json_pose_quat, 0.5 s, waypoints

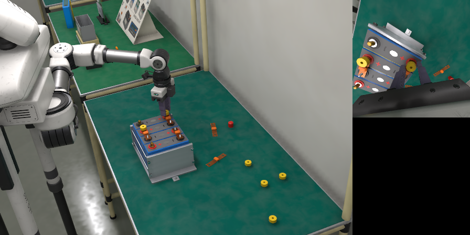R 575 310 159, 0 0 -100, 46 89 0, 30. Base. Camera 643 -1204 1160, -2 82 -57, 100 -4 -8
{"arm": {"position": [0.575, 0.310, 0.159], "rotation": [0.000, -0.238, -0.971, 0.001], "gripper": 0.030}, "base": [0.000, 0.000, 0.000]}

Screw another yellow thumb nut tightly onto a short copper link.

{"arm": {"rotation": [0.000, -0.238, -0.971, 0.005], "gripper": 0.013}}
